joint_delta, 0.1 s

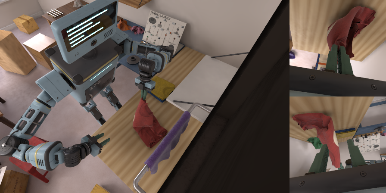R joints 62 77 -42 117 -52 64 -68, 396 -248 986, -2 82 -58, -100 -4 -1, 40. L joints 103 32 -60 119 -92 95 -1, 428 66 1061, 11 -33 -94, 99 11 8, 4. Torso joints 431. Base. Camera 813 -345 1854, -39 43 -81, 77 63 -4

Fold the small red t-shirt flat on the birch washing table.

R435473554486475520508500 L466495507492487505484498 T509
